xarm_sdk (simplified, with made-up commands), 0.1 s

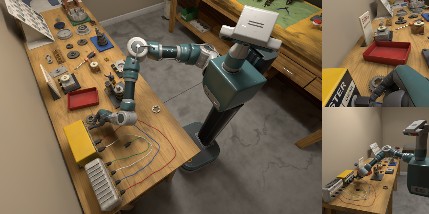R 690 -133 55, 74 3 -67, 4 -100 0, 0, tips 12 41 124, 16 56 125, 7 43 70, -10 40 63, -21 39 56. Base. Camera 551 349 849, -24 -48 -85, -91 40 3
arm.set_servo_cartesian([689.5, -132.9, 55.3, -180.0, -47.6, 2.6])
arm.set_gripper_position(0)
arm.move_thumb(12.4, 40.6, 123.6)
arm.move_index(16.3, 56.2, 125.1)
arm.move_middle(6.6, 43.4, 70.4)
arm.move_ring(-9.6, 40.1, 62.6)
arm.move_little(-20.8, 39.0, 56.3)
base.move(0.0, 0.0, 0.0)

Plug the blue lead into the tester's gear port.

arm.set_servo_cartesian([693.4, -131.2, 56.7, -180.0, -47.8, 2.6])
arm.set_gripper_position(2)
arm.move_thumb(15.4, 47.6, 121.6)
arm.move_index(17.3, 49.2, 123.1)
arm.move_middle(6.6, 43.3, 68.2)
arm.move_ring(-9.6, 40.1, 59.6)
arm.move_little(-20.8, 40.0, 54.3)
base.move(0.1, 0.0, 0.0)
